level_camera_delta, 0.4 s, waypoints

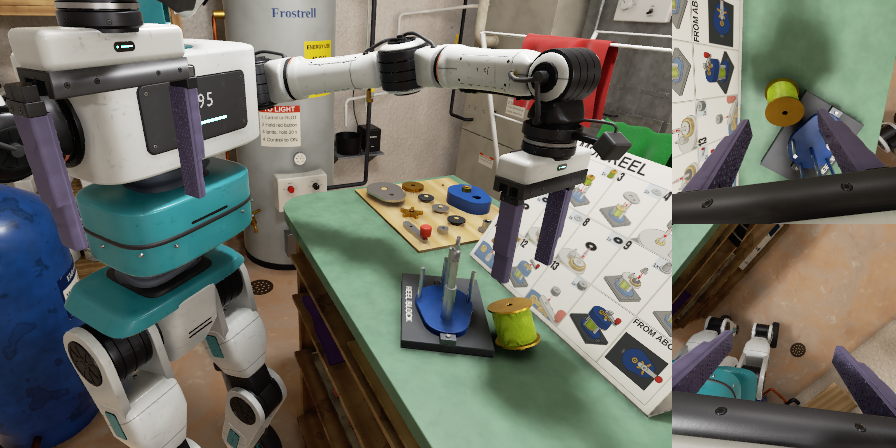R -194 186 397, 0 100 0, -52 0 -85, 128. L 276 332 535, 1 100 -3, -86 0 -51, 84. Base. Camera 476, 1 45 89, 100 -1 0

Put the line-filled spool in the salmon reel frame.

L500541500500500500500 B500500500
